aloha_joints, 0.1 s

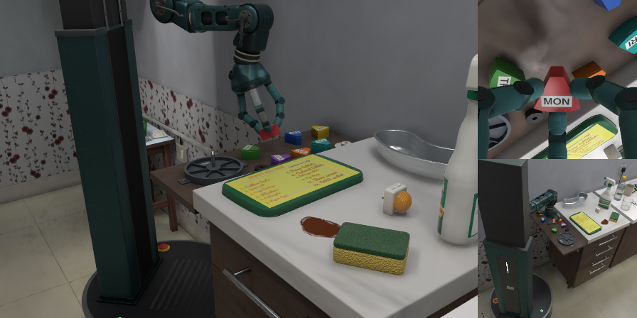R joints 29 -2 94 -5 -106 -6, 356 -162 37, 38 -21 -90, 84 -33 43, 27, tips 0 -23 152, 19 11 152, -19 11 152. Torso joints 811. Base. Camera 510 -1241 391, -19 91 -37, 98 19 -4
[0.503, -0.040, 1.640, -0.079, -1.848, -0.107, 0.18, 0.000, -0.023, 0.152, 0.019, 0.011, 0.152, -0.019, 0.011, 0.152, 0.811, 0.000, 0.000, 0.000]

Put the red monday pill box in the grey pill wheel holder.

[0.693, -0.184, 1.745, 0.149, -1.651, 0.112, 0.09, 0.000, -0.013, 0.148, 0.005, 0.003, 0.145, -0.005, 0.003, 0.145, 0.811, 0.000, 0.000, 0.000]
